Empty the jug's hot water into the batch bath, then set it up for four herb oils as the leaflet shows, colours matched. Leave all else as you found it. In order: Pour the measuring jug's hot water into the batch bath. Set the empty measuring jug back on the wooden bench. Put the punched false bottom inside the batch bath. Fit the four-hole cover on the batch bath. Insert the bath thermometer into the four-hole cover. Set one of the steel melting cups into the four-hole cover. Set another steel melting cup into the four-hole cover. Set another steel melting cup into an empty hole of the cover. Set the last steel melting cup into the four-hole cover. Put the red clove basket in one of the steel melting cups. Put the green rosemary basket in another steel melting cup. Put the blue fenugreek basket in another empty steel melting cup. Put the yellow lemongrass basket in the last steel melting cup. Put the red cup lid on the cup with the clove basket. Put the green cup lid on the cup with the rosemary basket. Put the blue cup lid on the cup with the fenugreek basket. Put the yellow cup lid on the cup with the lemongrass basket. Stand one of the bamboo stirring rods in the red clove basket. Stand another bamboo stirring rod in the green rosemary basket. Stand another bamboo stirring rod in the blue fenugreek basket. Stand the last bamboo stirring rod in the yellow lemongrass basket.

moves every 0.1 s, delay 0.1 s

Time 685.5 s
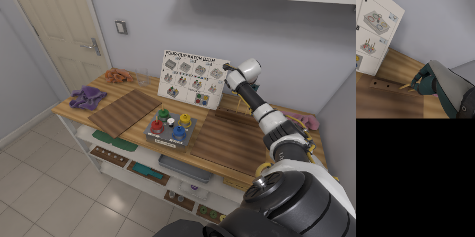C544 R586625421500600500562500579000t515543624i517552625m506544570r490540561l479540555e580591321 E463545

R466459491500488500500i501495498
R452473488500482500500t501505498l500500499
R445483485499480500500r499501499l500500499
R441489483499478500500
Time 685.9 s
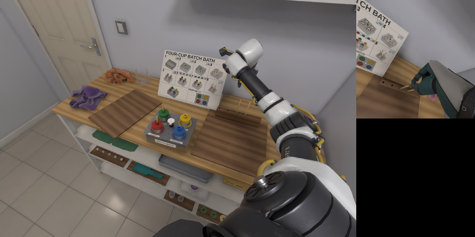C544 R575608419500600501550499587000t515542624i517553625m506544567r490541560l479541554e583585322 E463545

R440490481500478501500t501503499i500496499
R441490477500478501500l500500501
R444490474500479500500i500496499m500500501r500500501
R445490470499479500500
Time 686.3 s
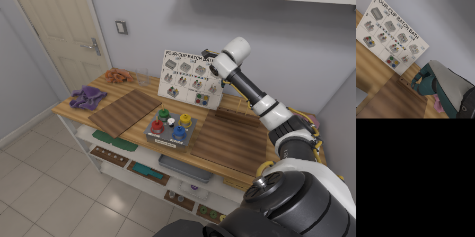C544 R553604412500600501523499597000t515542624i517553626m506544567r490542559l478541554e582588321 E463545

R446490467499480501500
R448490464500481501500t501503499i501497499
R449491461500482500500
R450491460500482500500
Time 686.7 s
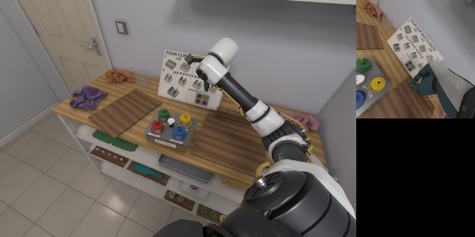C544 R532601399500600501496499600000t515542624i516553626m506544568r490542560l478541555e578593321 E463545

R450491460499482500500
R455492464499484500500
R461494468499486500500
R471501476500490500500
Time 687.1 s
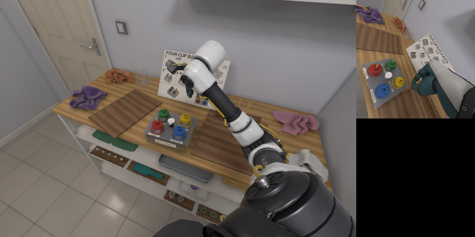C544 R514598385500600500473500596000t515542624i517553626m506544568r490542560l478541555e564604321 E463545

R482508485500494500500
R492508493
hold
hold
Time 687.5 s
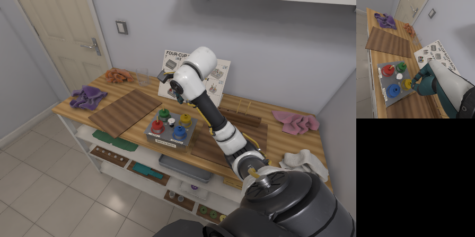C544 R506600378500600500463500593000t515542624i517553626m506544568r490542560l478541555e554611318 E463545

hold
hold
hold
hold
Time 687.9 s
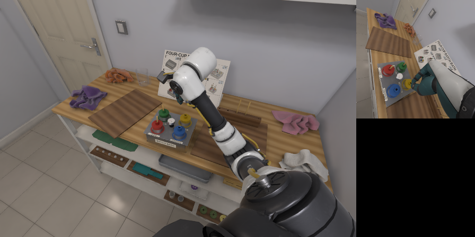C544 R506601378500600500463500593000t515542624i517553626m506544568r490542560l478541555e554611318 E463545

hold
hold
R499499499500499500500
Rt500502499
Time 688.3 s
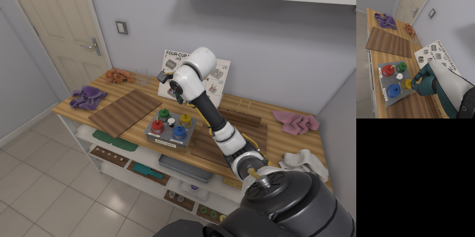C544 R506600378500600500463500593000t515542624i517553626m506544568r490542560l478541555e554611318 E463545

R499499499
hold
Rt501503499
hold
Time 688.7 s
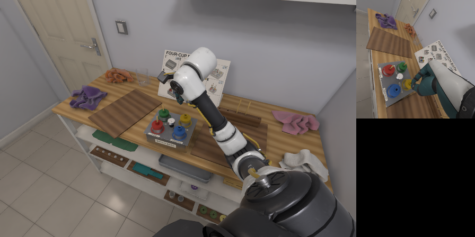C544 R506601378500600500462500593000t514541624i517553625m506544568r490542560l478541555e555611318 E463545

R500498500500501500500i500498499
R508499507500504500500t501499500i500501500m500500502r500499501l501500501
R519500516500507500500t501492500i499508500m500500505r500500502l500500502
R531504525500511500500t500487500i498512500m500500506r500500502l501498504
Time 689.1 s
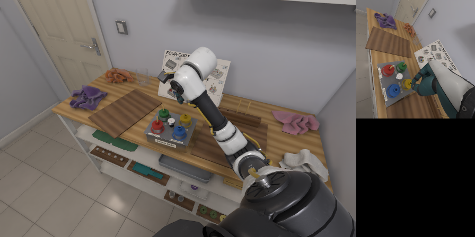C544 R508601380500600500465500594000t515541624i517554625m506544569r490541561l478541555e560608319 E463545

R538509530500514500500m500500502r500500502
R541512533500516500500m500500502r500500502l501499503
R541513533501516500500r500500502
R541513533501516500500r500500502
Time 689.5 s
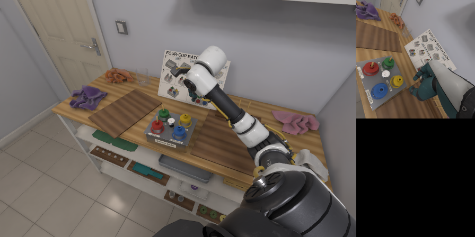C544 R520604390500600499481501598010t515529624i515564625m506544573r490541563l479539559e572601319 E463545

R543513532501517500500t500500501
R544514529500517500500r500499501
R546514526501518500500r500499501
R548515524501518500500
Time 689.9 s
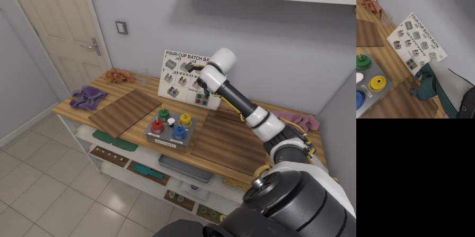C544 R537610403500600500503500600011t515528624i515565625m506544574r490541565l479539559e581594318 E463545

R549515521501518499500t500501500
R549516519500519499500
R549516517500519500500
R549516516500519500500
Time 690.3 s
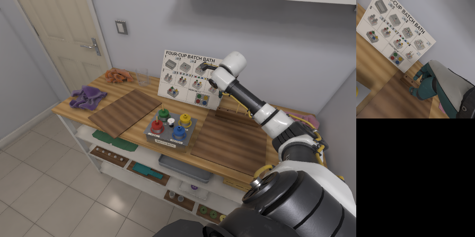C544 R557617412500600500528500596010t515529625i515565625m506544574r490540566l479539559e584590318 E463545

R550516515501519499500
R545515512501518499500
R539513509500516499500
R530509506500512500500
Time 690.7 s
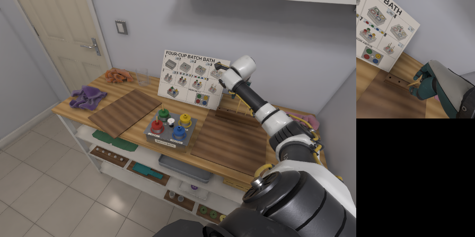C544 R576624419500600500551500586010t515529625i515565625m506544574r490540566l479539559e582591319 E463545

R521506504500508500500
R512502501501505499500
hold
hold
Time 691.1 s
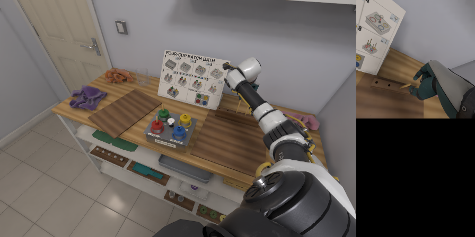C544 R586627421499600500562501579010t515529625i515565625m506544574r490540566l479539559e579592321 E463545

hold
hold
hold
hold
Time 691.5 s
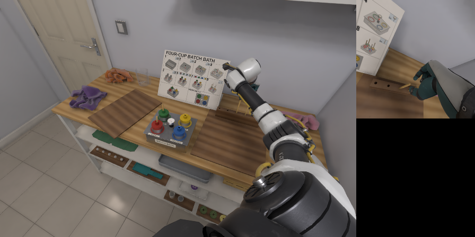C544 R586627421500600500562500578010t515529625i515565625m506544574r490540566l479539559e579592321 E463545

R499507499t500503499i500498499
R499515499t501506499i501496499m500500498r500500498l500500498
R499521499t500502500i500499500m500500501r500500501l501500500
R500519499t501504499i501497500m500500498r500500499l500500499
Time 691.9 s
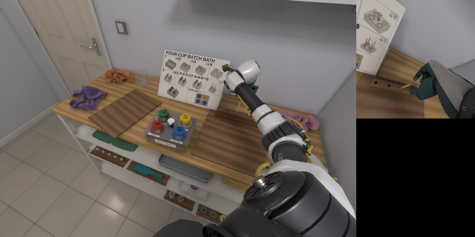C544 R586630421500600500562500578007t515532624i515563625m506544574r490540565l479539559e578593320 E463545

R500512499t500503499m500500497r500500497l500500498
Rt500501500i500501500m500500501r500500501l500500501
Rt500503499i500498499m500499500r500500499l500500499
Rt500498500i499501500m500500503r500500502l500500502
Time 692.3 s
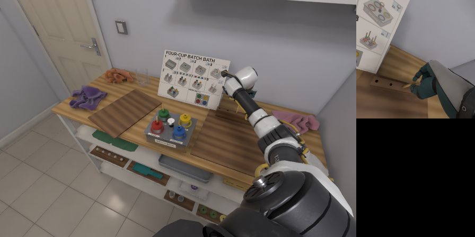C544 R586636421500600500562500578003t515535623i516562625m506543573r490540564l479539558e576596320 E463545

Rt500502500i500497500m500500499r500501499l500500499
Rt500500501i500500501m500500501r500500502l500500501
Ri500499501m500500501
Rt500502501i500498501
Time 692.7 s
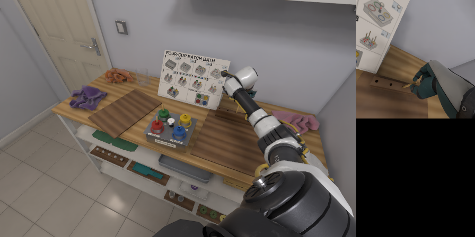C544 R586636421500600500562500578001t515536623i516560625m506543573r490541565l478539558e576595320 E463545

Rt500503501i500497501
Ri500495500
Rt500505500i501494500
Rt500502499
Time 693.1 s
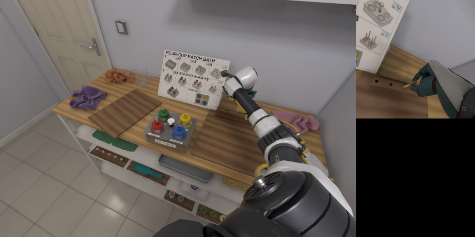C544 R586636421500600500562500578000t515538625i516558626m506543574r490540566l478539559e576595320 E463545

Rt500506498i501493498m500500499r500500499l501500499
Rt500507497i501492496m500500497r500500497l501500497
Rt501510497i501491497
Rt501509498m500500497r500500497
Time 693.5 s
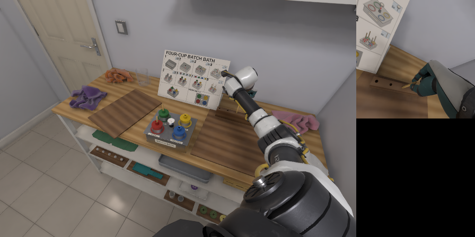C544 R586636421500600500562500578000t515538625i516556626m506543573r490540565l479539558e577595320 E463545

Rm500500497r500500497l500501498
hold
Rm500500497r500501497l500501498
hold
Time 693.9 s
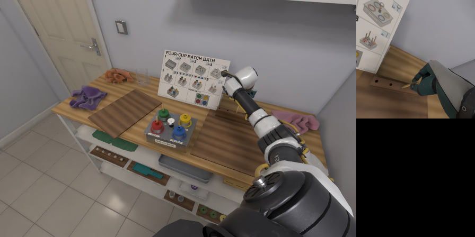C544 R586636421500600500562500578000t515538625i516556627m506543569r490540561l479540555e577595320 E463545

hold
R499481499m500501498r500501499
R499463499
R500445499
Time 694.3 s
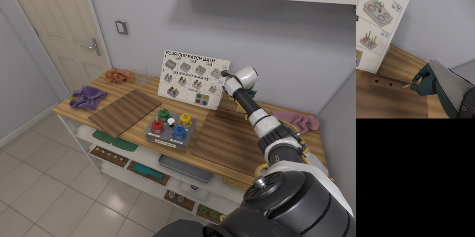C544 R586635421500600500562500578000t515538625i516556627m506544567r490541560l479540554e577595320 E463545

R497442497500498500500
R483446494500493500500
R465458490499487500500
R451473487499482500500
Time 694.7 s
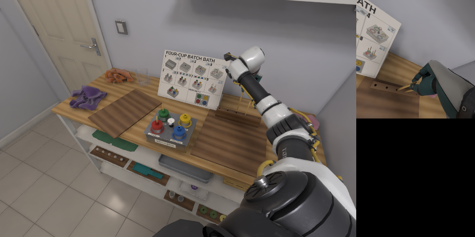C544 R584614421500600501559499580000t515539625i516556627m506544566r490542559l479540554e581587322 E463545

R444483486500480501500
R441489483500479501500
R441490481500478500500
R442490477499478500500
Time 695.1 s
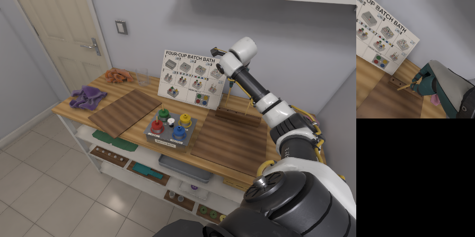C544 R564606416500600501537499593000t515539625i516556627m506544566r490542559l479540554e583586321 E463545

R443490474499479501500
R444490469500479501500
R446490466500480500500
R447491463500481500500
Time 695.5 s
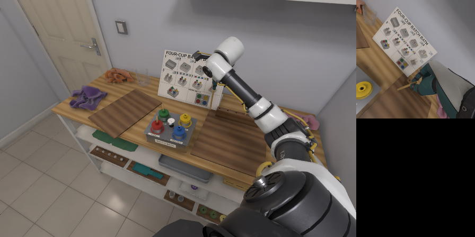C544 R542603406500600500509500600000t515539625i516556627m506544566r490542559l479540554e580590321 E463545

R449491462499482501500
R450491460499482501500
R451491460499482500500
R455491463500483500500
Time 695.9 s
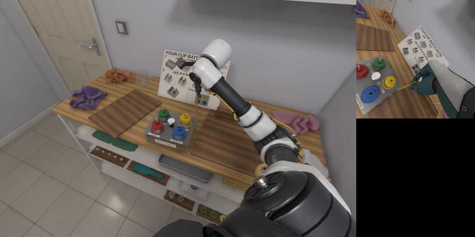C544 R522600392500600500484500599000t515539625i516556627m506544566r490542559l479540554e573598321 E463545

R461494468500486500500
R472501477500490500500t502508497
R482508485499494500500
R493508493499497500500
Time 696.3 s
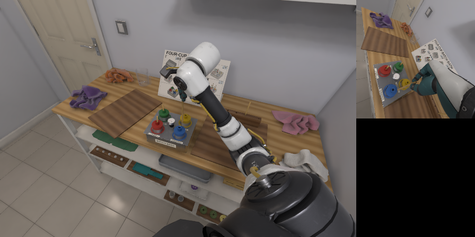C544 R507598379500600501465499594000t515539625i516556627m506544566r490542559l479540554e556609320 E463545

hold
hold
R499498499
hold
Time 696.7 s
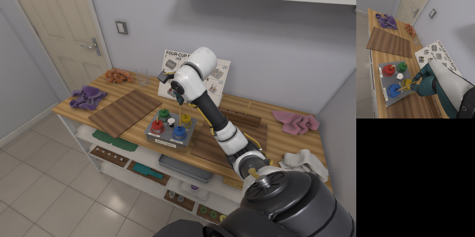C544 R506601378500600500463500593000t516539625i516556627m506544566r490542559l479540554e555610318 E463545

hold
hold
hold
R499503499503500501500
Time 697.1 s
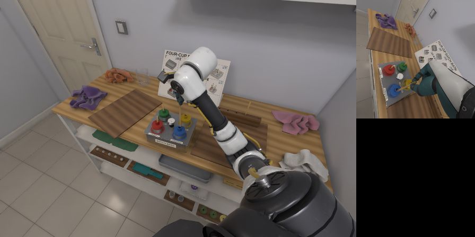C544 R506601378500600500463500593000t516539625i516556627m506544566r490542559l479540554e555610318 E463545

R499507498506500502500
R499510497505500502500
R499510497
R498512498
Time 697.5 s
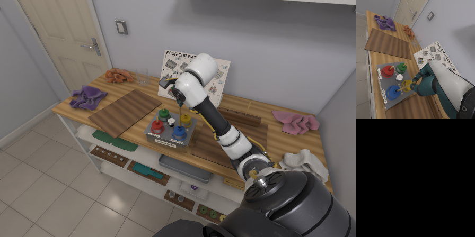C544 R506603378498600505463495593000t516539625i516556627m506544566r490542559l479540554e559612315 E463545

R498516499
R498522499
R499525499
R499527499
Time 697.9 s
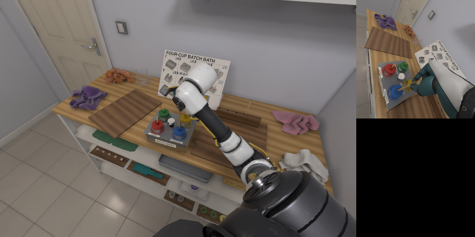C544 R505610378497600505463494593000t516539625i516556627m506544566r490542559l479540554e561615311 E463545

R499528499
R499529499
R499527499
R499527499
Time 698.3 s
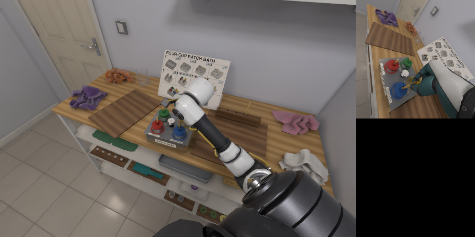C544 R505621378498600505463494593000t516539625i516556627m506544566r490542559l479540554e562619305 E463545

R499526499
R499520499
R499513499
R499506499
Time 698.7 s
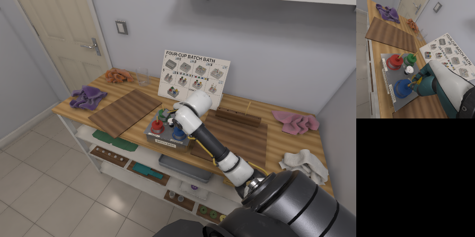C544 R505632378498600505463495593000t516539625i516556627m506544566r490542559l479540554e561623299 E463545

hold
hold
Rt501506499i501493498
Rt500502499i500498499
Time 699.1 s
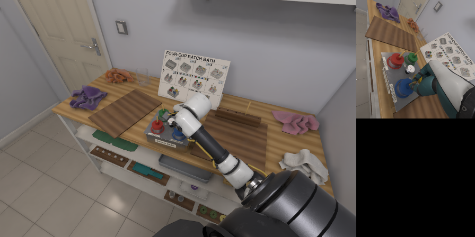C544 R505633378498600505463494593000t516539625i516556627m506544566r490542559l479540554e561623298 E463545

Rt500499500i500501500
Rt500497500i500503500
Rt500495500i499505500
Rt500490500i499510499m500500502r500500502l500500502
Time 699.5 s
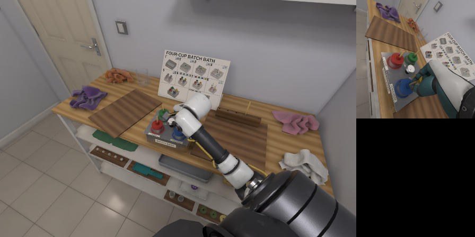C544 R506633378498600505463494593000t515537625i516558627m506544566r490542559l479540554e561623298 E463545

Rt500494500i499507499m500501504l500499504
Ri500503499m500499506
Rm500499505r500500502l501499503
Rm500499504l500500502
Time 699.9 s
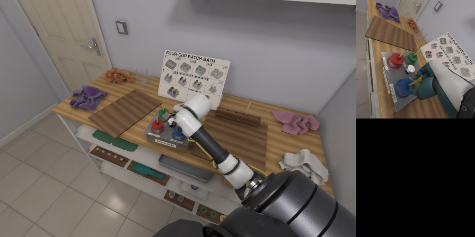C544 R506634378498600505463494593010t515529625i515565625m507544571r490541561l478539558e561623298 E463545

R500496500i500499500r500500502
R501484501500501500500r500500502l500500501
R506472504500503500500
R522475515500510500500r500500502
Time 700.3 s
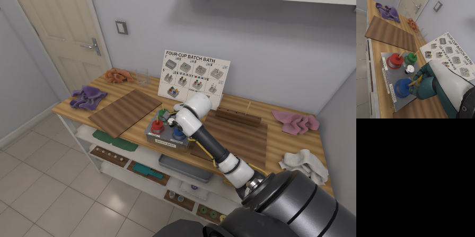C544 R506632378498600505463494593010t515529625i515564625m507543573r490541564l478539559e562623299 E463545

R539486526500516500500r500499501
R549496533499520500500
R551497535499521500500r500499501
R550497534499521500500
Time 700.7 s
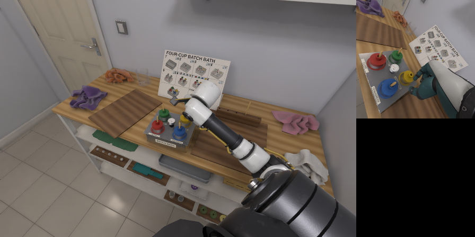C544 R519626387498600505480495598010t515529625i515564625m507544574r490541565l479539559e576611307 E463545

R550497533499521500500
R550497530500521500500
R551497528500522500500
R552497525500522500500
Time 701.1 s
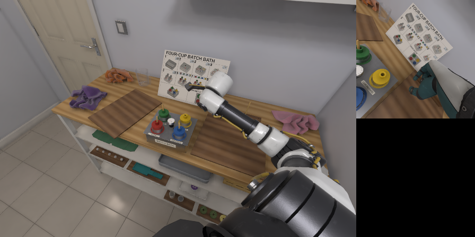C544 R538625400499600503509497600010t515529625i515564625m507544574r490540566l479539559e585598311 E463545

R552497523499521500500
R552496519499521500500
R550497516499521500500
R549497512500521499500
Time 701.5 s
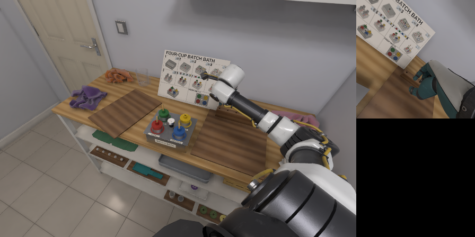C544 R559625409499600502537498593010t515529625i515564625m507544574r490540566l479539559e589590314 E463545

R549497509499521499500
R549496507499521499500
R549497507499521500500
R546498506500520500500
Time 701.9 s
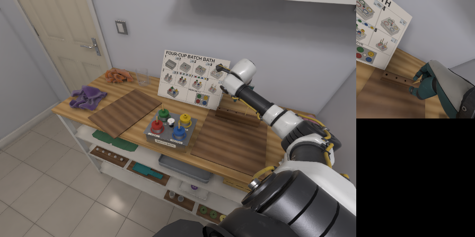C544 R579624414500600501562499579010t515529625i515564625m507544574r490540566l479539559e589587316 E463545

R540499505500517500500
R528504502500512499500
R516509500499507499500
R506509499
